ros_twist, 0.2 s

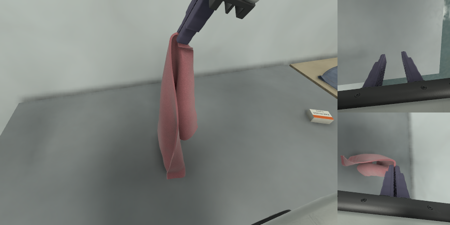R 444 -168 607, 56 14 -82, 81 -32 50, 3. L 445 336 353, 0 0 -100, -99 10 0, 40. Base. Head -20 46. Camera 146 -28 731, 65 -24 -72, -34 -94 0

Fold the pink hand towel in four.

right_twist: {linear: {x: 0.000, y: 0.000, z: 0.000}, angular: {x: 0.00, y: 0.00, z: 0.00}}
right_gripper: {position: 0.000}
left_twist: {linear: {x: 0.000, y: 0.000, z: 0.000}, angular: {x: 0.00, y: 0.00, z: 0.00}}
left_gripper: {position: 0.040}
cmd_vel: {linear: {x: 0.000, y: 0.000}, angular: {z: 0.00}}
head: {pan: 0.15, tilt: -0.30}
